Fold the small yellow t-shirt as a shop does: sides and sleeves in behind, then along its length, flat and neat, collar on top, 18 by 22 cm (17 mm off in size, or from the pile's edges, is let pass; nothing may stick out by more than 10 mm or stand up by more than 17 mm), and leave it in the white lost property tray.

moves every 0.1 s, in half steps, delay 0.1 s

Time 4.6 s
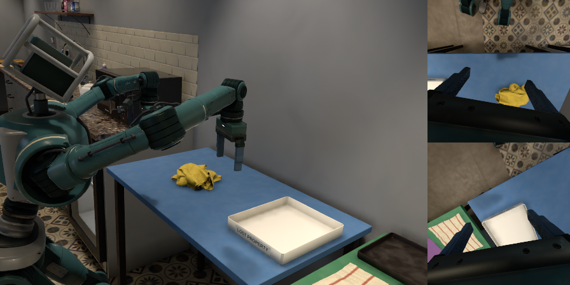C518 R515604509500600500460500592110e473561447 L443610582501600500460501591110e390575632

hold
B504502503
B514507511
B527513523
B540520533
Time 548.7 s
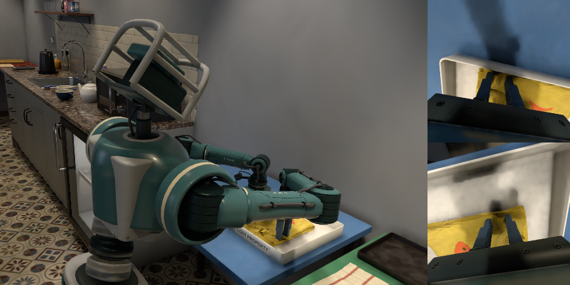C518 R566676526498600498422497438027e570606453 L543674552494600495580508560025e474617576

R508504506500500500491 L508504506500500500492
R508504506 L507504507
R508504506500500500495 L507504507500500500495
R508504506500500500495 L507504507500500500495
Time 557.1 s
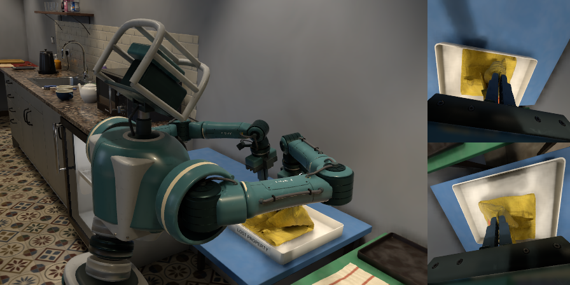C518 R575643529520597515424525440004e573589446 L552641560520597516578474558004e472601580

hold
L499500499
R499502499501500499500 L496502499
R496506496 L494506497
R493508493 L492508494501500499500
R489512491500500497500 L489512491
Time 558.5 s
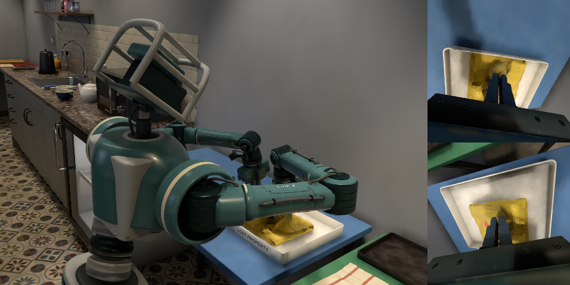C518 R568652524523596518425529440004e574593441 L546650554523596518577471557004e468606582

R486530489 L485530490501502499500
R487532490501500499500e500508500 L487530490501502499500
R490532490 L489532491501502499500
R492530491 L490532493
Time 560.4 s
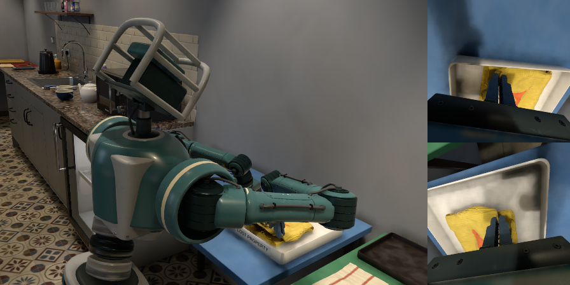C518 R563670519524595519426531440004e574602440 L540668551524595519577469556004e464615583

R500490503 L504490501499500499500
R501484507501500501500 L506484503
R500478511 L508478503497502500500
R501476513503498503500 L510474504496502499500
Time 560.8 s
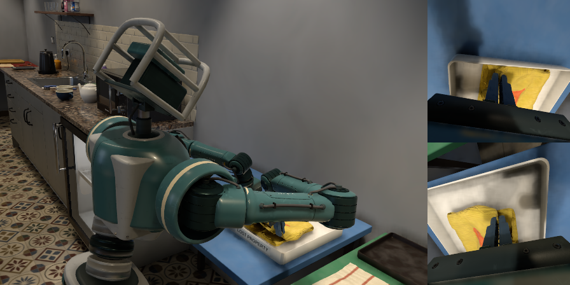C518 R563668520524595519426530441004e574601440 L541667551525595518577469556004e464615583

R500474514503498503500 L513472504
R503470514503498503500 L514472506497502497500
R503468517503498503500 L515470504496502499500
R504468521503498503500 L517470506496502499500
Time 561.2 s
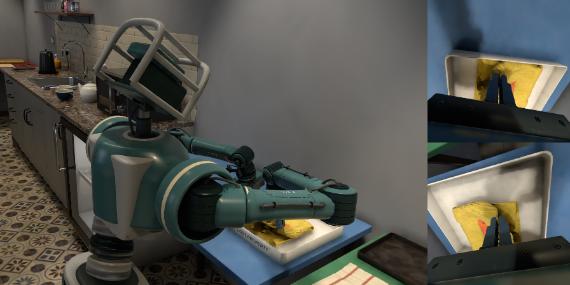C518 R563663523521595521426530440004e574599440 L543661552526595515578470555004e465612583

R504470521503498506500 L520468506494500497500
R505470523504498504500 L521468507494502497500
R507470524504500504500e498484510 L521472507494502497500e501494501
R505470526504498504500 L521472507494502497500e510482499
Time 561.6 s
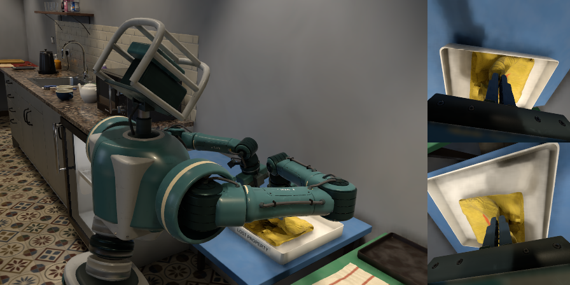C518 R564657527518596523425529440004e574597442 L547655553527596511578471556004e466610583

R507472524504498504500 L521472507494502497500
R508472526504498504500 L523472506494502497500
R510476524504498504500 L523476506
R510478524504498504500 L523478509496500499500
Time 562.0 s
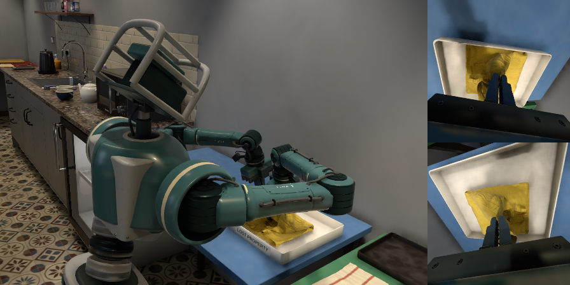C518 R566651532514595526425528440004e573594445 L551649554529596507578472556004e468607583

R508480523504498504500 L520478509494502497500
R507482521 L518482507
R507484518503500503500 L517486506497502497500
R507486516503500503500 L514488506
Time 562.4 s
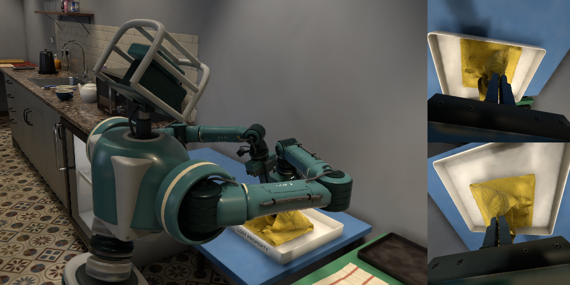C518 R567647537511595528425527440004e573593447 L555644556530595503579473556004e470605582

R506492509 L510490504499500499500
R503496506
R501500501 L500500500
R499502499 L499504499
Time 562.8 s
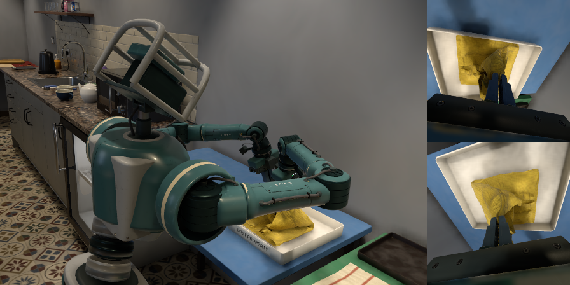C518 R568645540510595529425526440004e572593449 L558642557531595502578473556004e471604581

R496506496 L496506499
R496508496 L493506496
R492510494 L492510494
R490512493 L490512493
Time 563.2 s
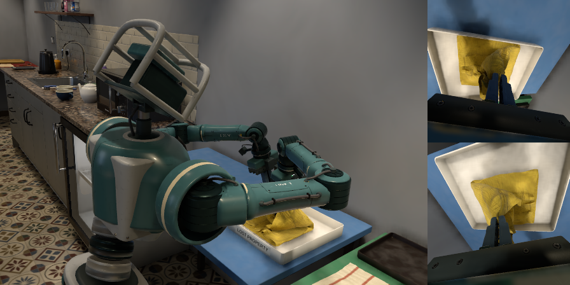C518 R568645539510595529425527440004e572594448 L557643556531595502578473556004e470605581

R489514491 L487514490
R487516490501500499500 L486516489
R486518489 L486520489501500499500
R486520489 L486520489
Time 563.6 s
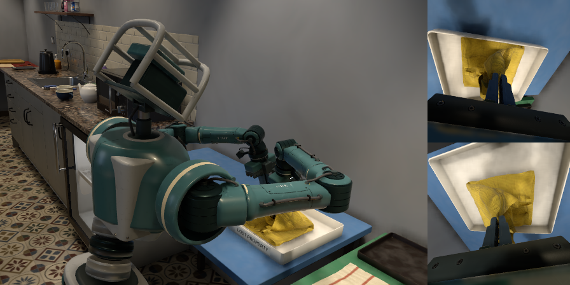C518 R566648537510595530425527440004e573595447 L555646554531595502578473556004e469607582

R487520487 L485520490501500499500
R489520486500500497500 L486520491503500500500
R492522483499500496500 L485522493
R492524480497500494500e503500492 L483524494504500501500
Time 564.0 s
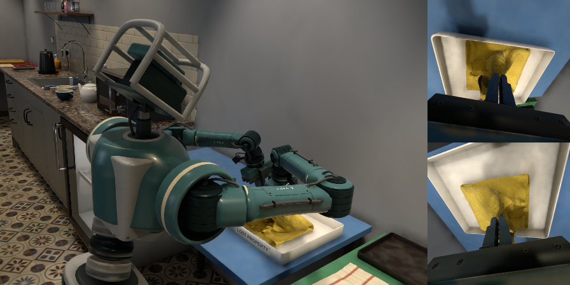C518 R563652535511595530425528440004e573597445 L552650552531595504578472556004e467609583

R493526476496502496500e504498490 L482524496506498500500
R496524476496502496500 L482524496507498502500
R496524476496502496500 L483524497506498503500
R497526477496502496500 L483524497506498503500
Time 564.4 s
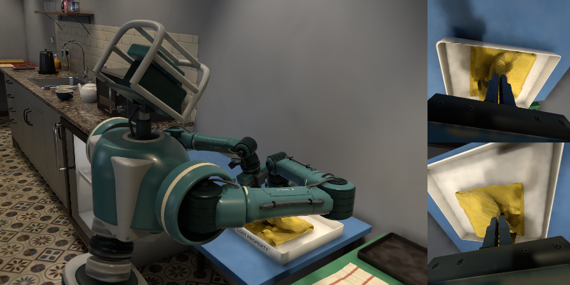C518 R562657530515595528425529440004e574597443 L548655551531595508578470556004e465611584

R497524480497502494500 L484524498506498503500
R497522480497502494500 L487524498506498503500
R500522480494502494500 L489522500507498502500
R502524482494502494500 L489522500507498502500
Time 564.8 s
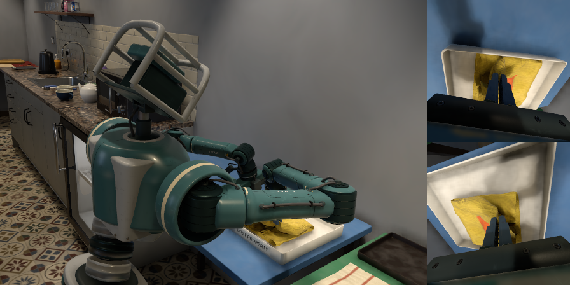C518 R561662526519595525426530441004e574599441 L545661551528595512578470556004e464613583

R500522486496502496500 L489522500506498503500
R502522487496502496500 L490522501504498504500
R503520489496502496500 L493520501506500503500
R503518492 L494518503504500501500
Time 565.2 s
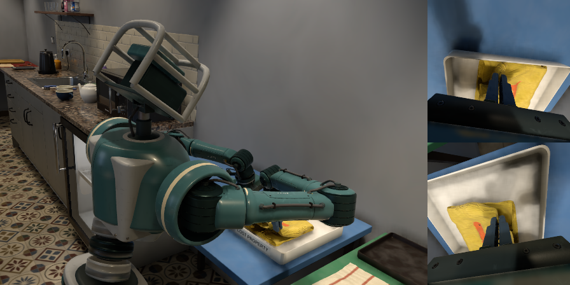C518 R561667522522595521426531441004e574600441 L543665551526595516577469556004e465615583

R502514493497500497500 L496514501503500503500
R501510496 L496510501
R500508497499502499500 L497506500501500501500
L499506501
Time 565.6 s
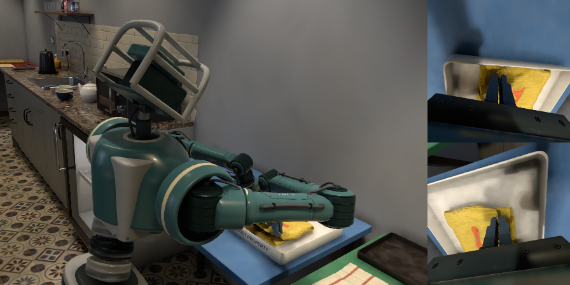C518 R562670521524595519426531440004e574602441 L542668551524595518578470555004e465616583

hold
R500502500
hold
hold
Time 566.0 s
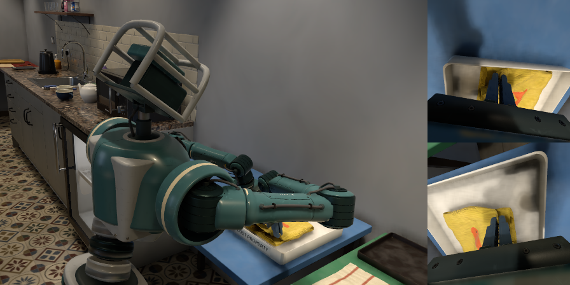C518 R562671521524595519426531441004e574602441 L541669551524595518578470555004e465616582

hold
R500496500 L500498500
R501494501 L501494501
R504486501 L503486503501498499500
R506480503 L506480503
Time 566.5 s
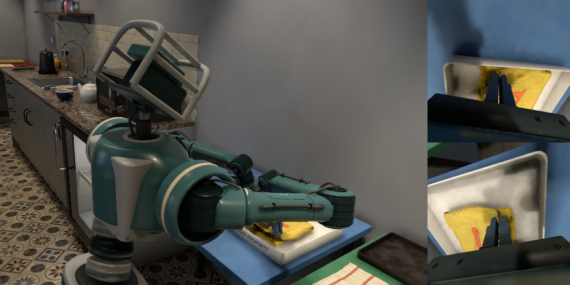C518 R562670521524595519426531441004e574602441 L542668552524595518578470555004e465616583

R506474506 L506476503
R507472507 L507472504e508478500
R508470509 L508468506500498500500
R511466509 L513466507
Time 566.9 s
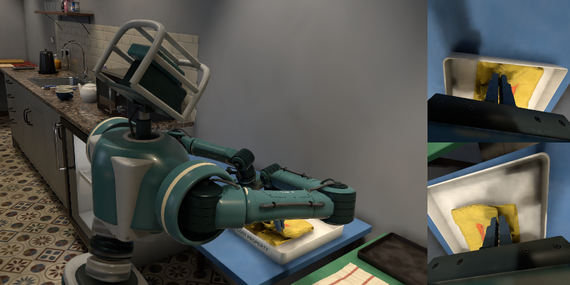C518 R563665522524595519426531441004e574599441 L543663552524595519577469556004e466613583

R513462510 L514462509
R515458513 L517460512
R517460514501502499500 L518458513
R521458516 L520458514500500497500
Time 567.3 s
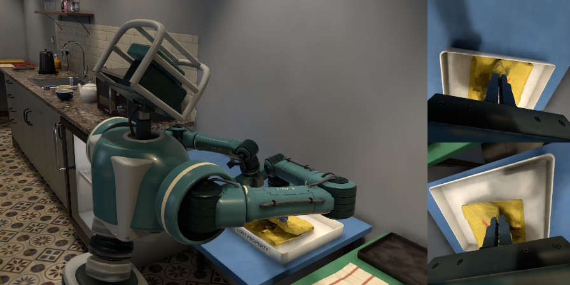C518 R566657524524595519425531441004e574596442 L546655554524595519577469556004e467609583

R525456517503500497500e497476508 L522458517501498496500
R527454522e497472506 L525456520
R531456523501500496500 L528456523503500497500
R532460524501500496500 L532458524503500497500
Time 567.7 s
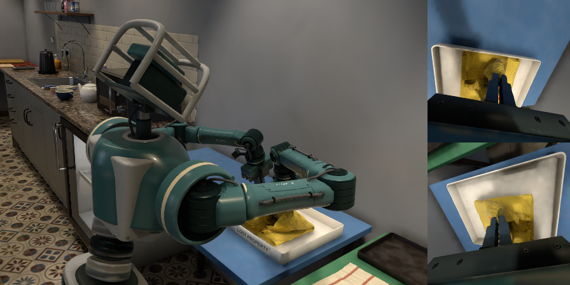C518 R571648528526595520426533442004e573591443 L551646558526595520576467557004e470605582

R535462527503500494500 L534460526504500496500
R536460529506500494500 L538460527504500493500
R538462530506500494500 L539464529504500493500
R541468530506500494500 L541468530506500494500
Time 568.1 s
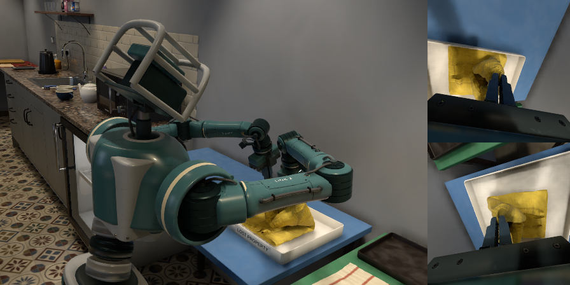C518 R578639534529593522427536443004e572588446 L558638564529593522575464556004e473600580

R541476530504500493500 L539476532506500494500
R539482529 L538482530504500493500
R535488530503500494500 L535488527503500494500
R536492529506500494500 L535492527504500496500
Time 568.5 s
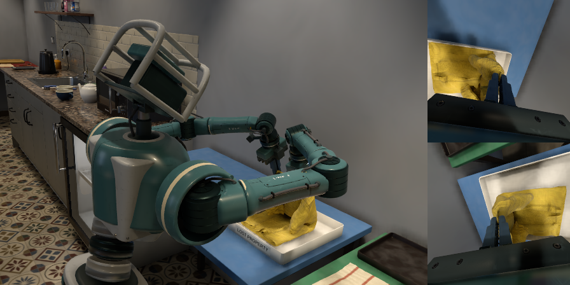C518 R587635540532592524428540443004e571587451 L566633570532591525573459555004e477597577

R534496526506500494500 L534496526504500496500
R534496523504500496500e493496518 L531496523504500493500
R528498523503500494500 L525496520
R525496520 L522498517504502496500
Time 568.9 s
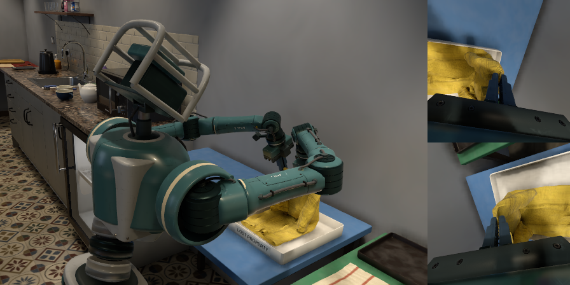C518 R594634545535590527429544445004e569587455 L573632575535590527572456554004e480596575

R522498517503500497500 L521498516
R520498514503500497500 L518498516503500497500
R514500511 L513498510
R507500507 L507500504
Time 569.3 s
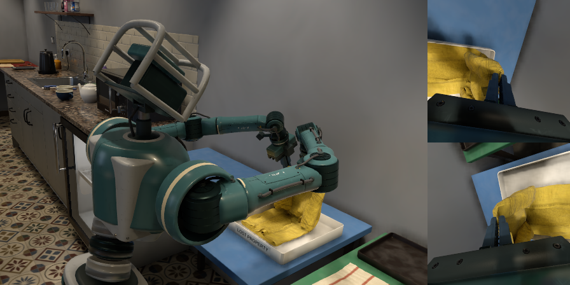C518 R598633549537589528430546445004e568587458 L577631578537589529571454553004e482596572

R503500503501500499500
hold
L500500500
hold
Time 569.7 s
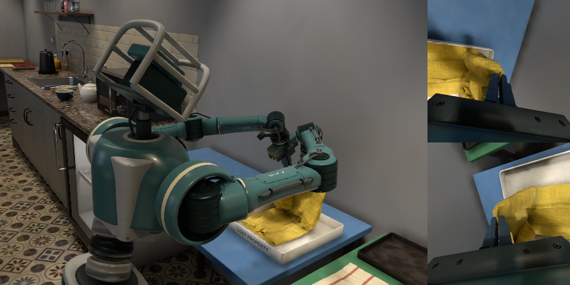C518 R599634549537588529431547446004e568588459 L577631578537588529571453552004e483596572

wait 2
R497496497 L499498499
R496494496499500501500 L494494497
R493488493 L492488494499500501500
R490486493499500501500 L490486493
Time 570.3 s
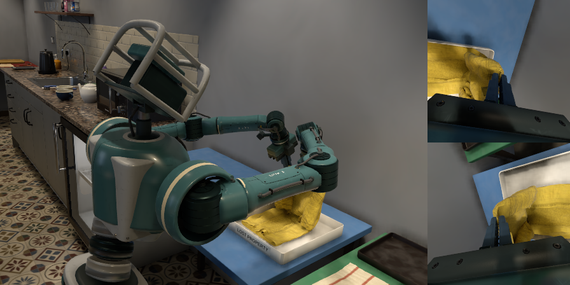C518 R598633549537589528430546445004e568587459 L576631578537588529571453553004e483596572

R486482491499500501500 L487482490499500501500
R483478488497500503500 L483478488497500503500
R479472484497500503500 L480472486497500503500
R478472483497500503500 L479472484499500504500
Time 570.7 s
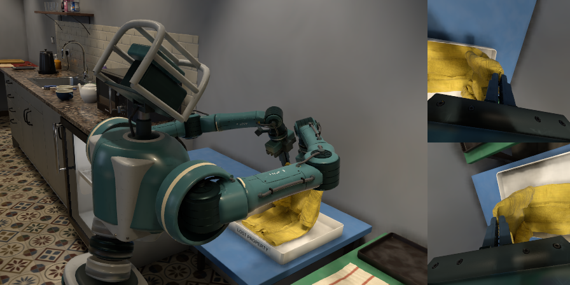C518 R595629547535590527430545445004e568585457 L573627576535590527572456553004e482594573

R476468481497500506500 L476468481497500506500
R473464478497500506500 L473464478496500504500
R471460476496500504500 L469460477496500504500
R469460474494500506500 L468458476496500507500
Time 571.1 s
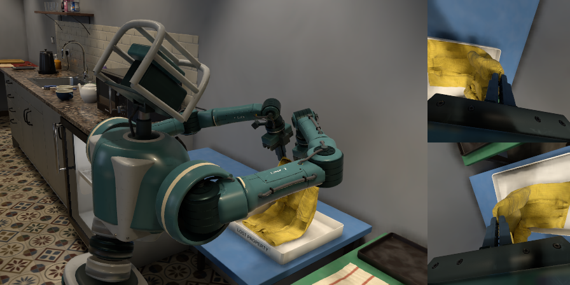C518 R590622542532591525428541444004e569582454 L568620572533591525573459554004e480591574

R466456474496500507500e499470487 L468458473496500507500
R464458474496500507500 L466456471496500507500
R465456473494500506500 L464454471494500506500
R464454471493500507500 L462452473493500507500
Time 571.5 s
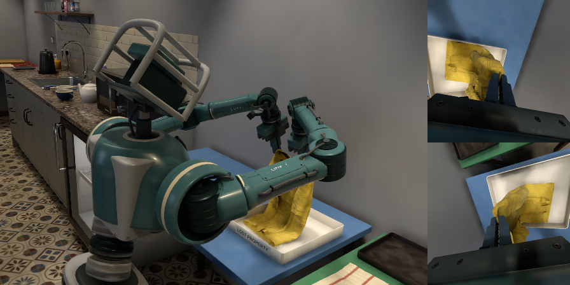C518 R583613537528593522426536442004e568576451 L561611566528593522575464555004e478586575

R464452471493500507500 L462452473494498508500e489466500
R464452471494500508500 L464452471494500508500e484450498
R462452470494500508500 L462452470494500508500e480442497
R461450471496500507500 L464450471494500508500e477438494
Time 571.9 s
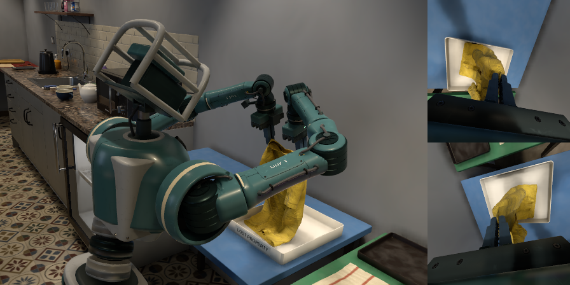C518 R575603531523596518425529441004e568572449 L553601560523596518577470557004e476579575

R462452473494500506500 L464450471494500508500e477438491
R465450473493500507500 L465450473493500507500e475436488
R466452474493500507500e486466494 L466452474493500507500e475440486
R468452476494500508500e480456488 L468450476494500506500e476442481
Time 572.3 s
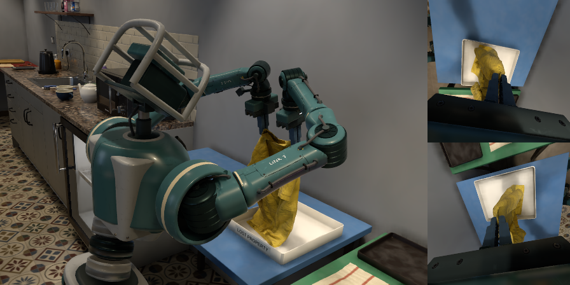C518 R567593525519597514423523440004e566566448 L546591554518597514578477558004e471566574

R469452477494500508500e476450487 L469450477496500507500e480448480
R472454477494500508500e476454490 L473452478496500507500e485454479
R475454480494500506500e475454491 L476452481494500508500e488456476
R478454483494500506500e475460494 L478454483493500507500e486460474
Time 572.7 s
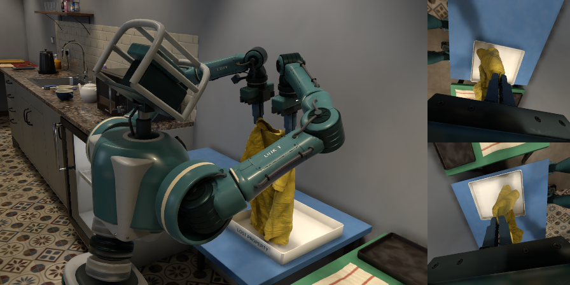C518 R561583520513599510422517439004e562557445 L540581549513598511579483559004e467555570

R482458487496500504500e476468498 L480458486494500506500e488462476
R486464489497500506500e479472498 L486462489e489466474
R489468491e477472497 L489466491499500504500e489468474
R490470493497500503500e480476500 L490468493e490472476
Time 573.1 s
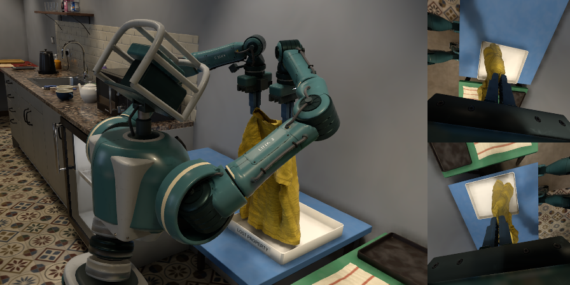C518 R558574518510599508422513439004e557549444 L536572547510599508580487559004e464547564

R492474494e484482501 L492474494499500501500e492478480
R493480496497500503500e486484500 L493480496499500501500e495482483
R497486497e487486498 L497486497e497486486
R499490499e490488498 L499490499499500501500e497490489
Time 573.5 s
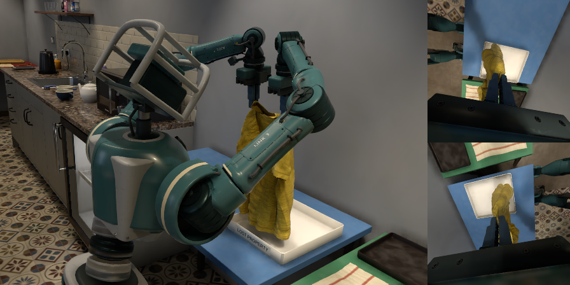C518 R556569517508599506422510439004e553545444 L534567545508599507580489559004e463542560

R499494499e493494498 L499494499
hold
hold
hold
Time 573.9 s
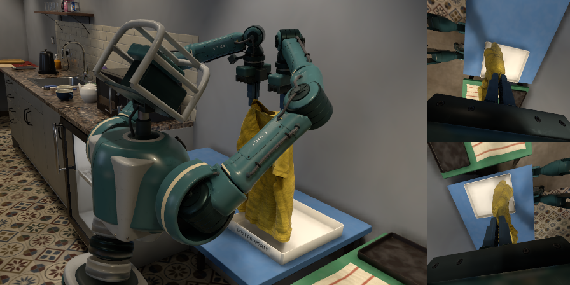C518 R556568516508599506422510439004e552544444 L534566545508599506580490559004e462541559

hold
hold
hold
hold
